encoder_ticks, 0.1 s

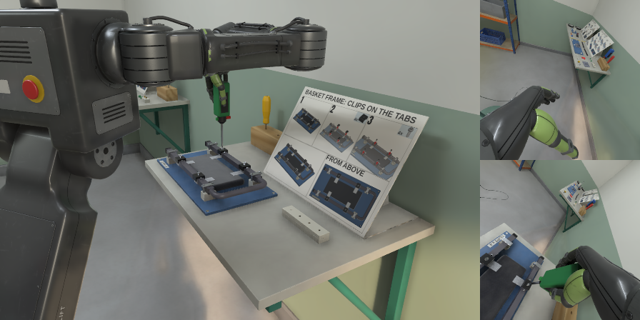R joints 90 49 -88 110 74 -58 12, 505 -137 220, 12 -12 -98, 65 76 -1, 36, tips 14 20 124, 21 71 125, 5 71 125, -13 71 122, -27 67 109. L joints -36 62 83 125 80 -91 89, 331 481 368, 57 -51 -64, -45 -85 27, 96, tips 15 12 123, 21 -106 124, 4 -106 125, -13 -107 122, -28 -104 102. Torso joints 466. Base. Camera -515 -598 467, 87 33 -37, 36 -93 0
3078,2610,1042,3295,2888,1388,2189,36,14,20,124,21,71,125,5,71,125,-13,71,122,-27,67,109,1634,2752,2988,3473,2961,1012,3063,96,15,12,123,21,-106,124,4,-106,125,-13,-107,122,-28,-104,102,466,0,0,2048

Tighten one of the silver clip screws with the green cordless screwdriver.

3070,2610,1036,3294,2885,1388,2192,21,17,53,114,20,52,120,4,61,122,-13,66,121,-27,66,109,1634,2753,2987,3472,2961,1012,3063,96,15,12,123,21,-106,124,4,-106,125,-13,-107,122,-28,-104,102,466,0,0,2048
